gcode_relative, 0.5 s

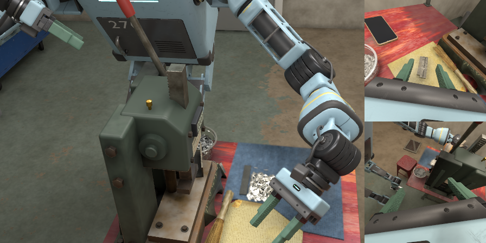R 446 -24 369, -16 73 -67, 82 47 32, 110. L 659 424 73, 54 -57 -61, -73 -69 0, 56. Camera 1259 465 786, -77 -25 -59, -25 97 -8

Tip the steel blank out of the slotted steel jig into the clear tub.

T1 G91 G1 X0.0 Y0.2 Z0.0
T2 G91 G1 X2.2 Y-0.6 Z-1.2 A0.2 B-0.3 C-0.3 S56.3
